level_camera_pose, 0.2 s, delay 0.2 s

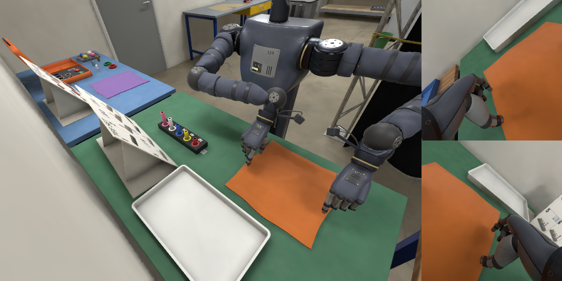R 132 546 479, 0 100 0, -70 0 -71, 42, tips 15 8 124, 15 86 126, 6 44 74, -10 40 66, -22 39 60. L 325 545 293, 0 100 0, 70 0 71, 42, tips 15 -7 125, 15 -86 126, 6 -43 75, -10 -40 66, -21 -39 60. Base. Camera 1401, -4 68 73, 100 6 0
R533636370500600500430500429042t500500500i500500500m500500500r500500500l500500500 L581636323500600500570500571042t500500500i500500500m500500500r500500500l500500500 B500500500

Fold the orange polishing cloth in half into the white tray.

R533642369500600500430500429033t500507500i500493500l501500500 L581642324500600500570500571020t500494500i500508500r500501500
